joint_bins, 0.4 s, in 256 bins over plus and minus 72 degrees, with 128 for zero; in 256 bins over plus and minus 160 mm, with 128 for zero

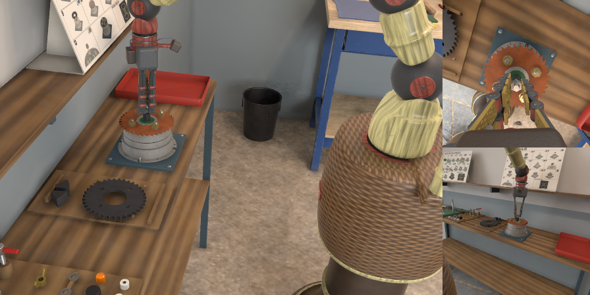R joints 4 29 25 72 2 55 -30, 691 -13 149, 1 0 -100, 42 -91 0, 18. Torso joints 247. Base. Camera 373 1166 800, 7 -84 -54, -99 -12 6

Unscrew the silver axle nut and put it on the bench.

128 127 128 128 129 127 42 24 128 128 128 128
